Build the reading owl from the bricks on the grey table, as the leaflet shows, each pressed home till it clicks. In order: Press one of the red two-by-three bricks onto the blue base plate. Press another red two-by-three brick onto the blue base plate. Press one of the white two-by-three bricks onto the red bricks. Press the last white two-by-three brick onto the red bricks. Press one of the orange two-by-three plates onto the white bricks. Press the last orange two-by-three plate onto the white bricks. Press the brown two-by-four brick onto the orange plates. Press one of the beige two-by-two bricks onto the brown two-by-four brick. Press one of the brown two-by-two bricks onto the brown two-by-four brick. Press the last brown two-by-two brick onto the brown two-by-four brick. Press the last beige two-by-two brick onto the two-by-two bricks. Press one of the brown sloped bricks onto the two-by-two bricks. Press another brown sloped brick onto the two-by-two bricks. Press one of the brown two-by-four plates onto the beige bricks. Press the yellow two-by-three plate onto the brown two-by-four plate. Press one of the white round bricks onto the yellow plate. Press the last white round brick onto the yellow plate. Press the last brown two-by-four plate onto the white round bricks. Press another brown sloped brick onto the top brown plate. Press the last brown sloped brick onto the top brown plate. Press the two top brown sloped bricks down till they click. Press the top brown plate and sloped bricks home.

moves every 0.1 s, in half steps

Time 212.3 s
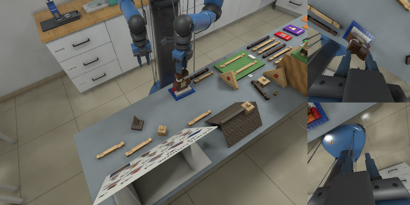C553 R470652429500600500403500475034e447589506 L519645406500600500439500420038e562610469

L500500500500594500500
L500500500500558500500
L500500500500520500500
L500500500500504500500
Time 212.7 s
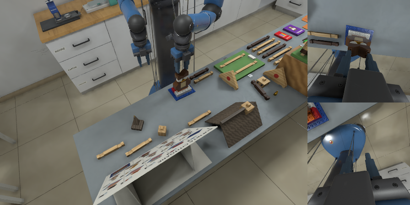C553 R470652429500600500403500475034e447589506 L519646406500600500410500456038e562610469

hold
hold
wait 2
L500506500
L500514498
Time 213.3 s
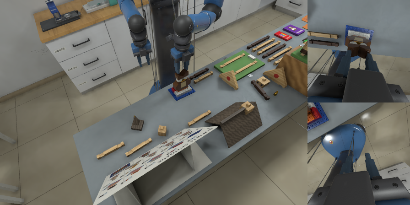C553 R470652429500600500403500475034e447589506 L519647406500600500410500456038e562610469

L502514500
L502510500
L502510500
L503510503
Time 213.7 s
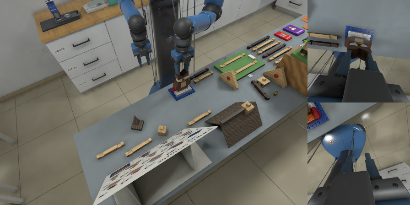C553 R471652430500600500403500475034e447589506 L520648406500600500410500456039e563610469

L503516503
L502518500
L502522500
L502528500
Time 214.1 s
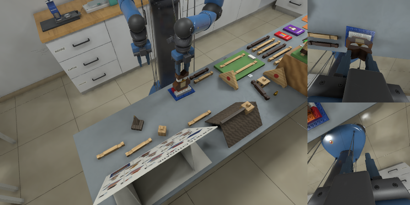C553 R471652430500600500403500475034e447589506 L520649406500600500410500456039e563610470

hold
L502526500
L502510500
L502492500
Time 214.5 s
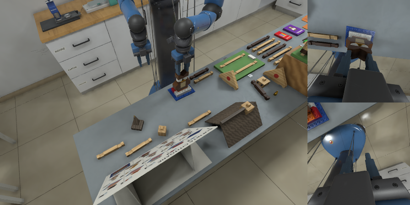C553 R470652430500600500403500475034e447589506 L520649406500600500410500456038e563610470

L502490500
L500492502
hold
hold
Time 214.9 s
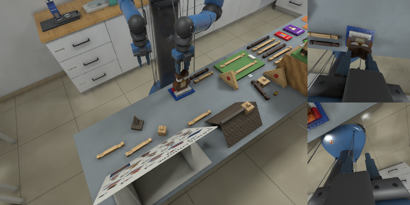C553 R470652430500600500403500475034e447589506 L520648406500600500410500456038e563610470

hold
L500500498
hold
L500500498
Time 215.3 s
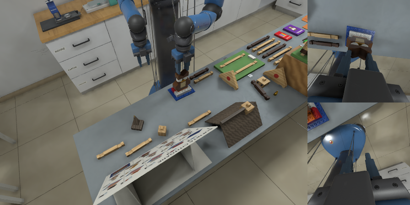C553 R470652429500600500403500475034e447589506 L520648406500600500410500456038e563610470

hold
hold
L500500500500500500536
hold
hold
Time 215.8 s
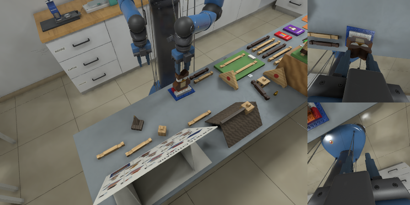C553 R470652430500600500403500475034e447589506 L520648406500600500410500456049e563610470

hold
hold
hold
L500502500
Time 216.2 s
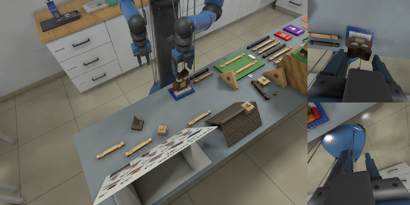C553 R470652430500600500403500475034e447589506 L520648406500600500410500456074e563610470

L500518500
L498536500
L498538500
L500530500
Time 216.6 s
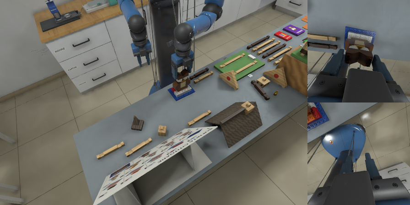C553 R470652429500600500403500475034e447589506 L520654406500600500410501456074e564610470

L500518500
hold
hold
L500498500500500500485
hold
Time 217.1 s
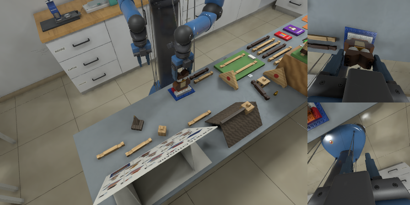C553 R470652429500600500403500475034e447589506 L520656406500600500410500456074e564610471

hold
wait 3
L500498500500500500495
L500496500
L500494500
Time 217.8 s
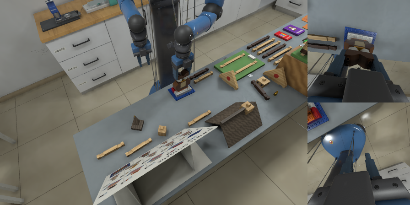C553 R470652429500600500403500475034e447589506 L520656406500600500410501456063e564610471

L500494500
hold
hold
hold
L500502500
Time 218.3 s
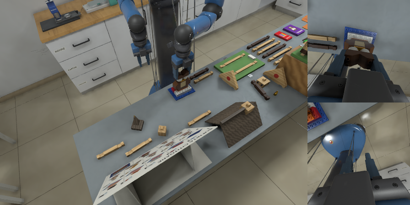C553 R470652429500600500403500475034e447589506 L520655406500600500410500456063e564610471

L500506500500500500513
hold
hold
hold
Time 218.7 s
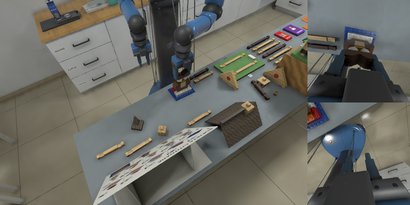C553 R470652429500600500403500475034e447589506 L520656406500600500410501456064e564610471

hold
hold
L500496500
L500478500
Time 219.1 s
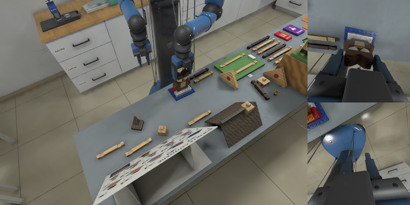C553 R470652429500600500403500475034e447589506 L520656406500600500410501456076e564610471

L502458502500500502500
L514446513495500503500
L529444527493502505500
L549466547495504503500
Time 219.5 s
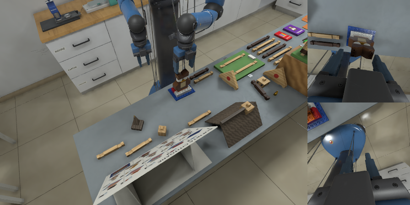C553 R470652429500600500403500475034e447589506 L523645408498600497410497456076e566610474

L568494566500506500500
L578510574505508497500
L579512572507508495500
L577514572505510495500
